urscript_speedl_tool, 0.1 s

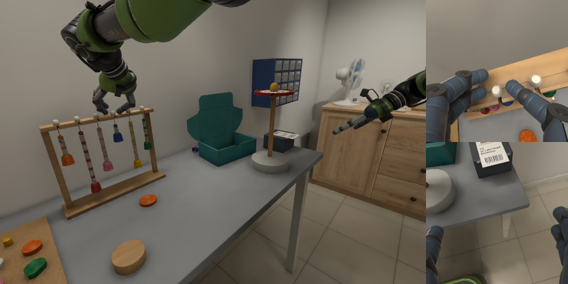R 499 228 729, -40 70 59, 83 0 56, 126, tips 0 -75 146, 12 74 147, -12 74 147. L -312 105 612, -51 71 49, 84 29 46, 21, tips 0 19 145, 12 -19 147, -12 -19 146. Base. Camera 396, -1 35 94, 100 4 0

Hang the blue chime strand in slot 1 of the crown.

speedl(in_tool([0.000, 0.000, 0.000, 0.00, 0.00, 0.00]), a=5) # right
rq_move(0) # right
set_thumb([0.000, 0.000, 0.000]) # right
set_index([0.000, 0.000, 0.000]) # right
set_middle([0.000, 0.000, 0.000]) # right
speedl(in_tool([0.000, 0.000, 0.000, 0.00, 0.00, 0.00]), a=5) # left
rq_move(238) # left
set_thumb([0.000, -0.076, -0.021]) # left
set_index([0.000, 0.064, -0.010]) # left
set_middle([0.000, 0.057, -0.020]) # left
set_base([0.000, 0.000, 0.00])
